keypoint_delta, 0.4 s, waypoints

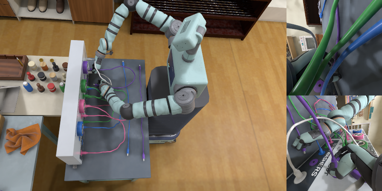R -187 1219 744, -57 82 -3, 5 0 -100, 5, tips 15 27 91, 15 50 92, 6 38 53. L -163 1380 717, -65 75 13, -20 0 -98, 6, tips 14 -25 90, 15 -50 92, 5 -37 62. Base. Camera 1382, 11 90 43, 99 -12 0

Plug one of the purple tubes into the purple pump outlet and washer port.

R499500499502500497501500506t500506498i501495498m500500500 L495481505508507499502505488t501492497i502508496m500500496 B500500500
